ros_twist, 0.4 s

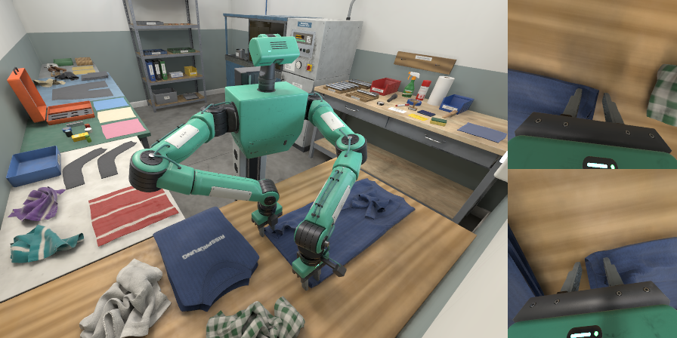R 449 -161 836, -2 9 -100, -20 98 9, 43. L 689 -121 836, 12 12 -99, 20 -98 -9, 40. Base. Camera 973 -464 1555, -74 34 -58, 39 92 3

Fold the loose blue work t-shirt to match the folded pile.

right_twist: {linear: {x: -0.001, y: 0.000, z: -0.005}, angular: {x: 0.00, y: 0.00, z: 0.00}}
right_gripper: {position: 0.043}
left_twist: {linear: {x: 0.001, y: -0.001, z: -0.005}, angular: {x: 0.00, y: 0.00, z: 0.00}}
left_gripper: {position: 0.040}
cmd_vel: {linear: {x: 0.000, y: 0.000}, angular: {z: 0.000}}
